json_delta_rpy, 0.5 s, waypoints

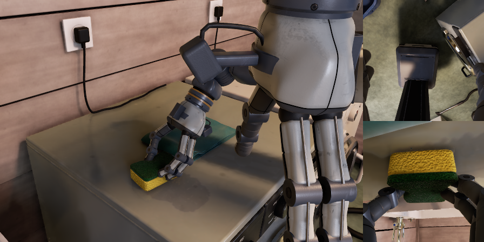R 624 -411 28, 56 32 -76, -49 87 0, 46, tips 0 -32 146, 12 32 147, -12 30 147. L 556 -50 250, 0 0 -100, 0 -100 0, 126, tips 0 75 145, 12 -74 147, -12 -74 147. Camera 670 155 427, -14 -88 -46, -99 14 3

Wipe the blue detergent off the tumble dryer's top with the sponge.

{"right": {"position": {"x": 12.0, "y": 19.3, "z": -1.0}, "rotation": {"roll": -0.2, "pitch": 0.0, "yaw": -0.2}, "grip": 0.25, "thumb": {"thumb_x": 0.0, "thumb_y": 3.2, "thumb_z": -0.4}, "index": {"index_x": 0.0, "index_y": -4.1, "index_z": -0.4}, "middle": {"middle_x": 0.0, "middle_y": -3.2, "middle_z": -0.5}}, "left": {"position": {"x": 0.3, "y": -0.1, "z": -0.2}}}
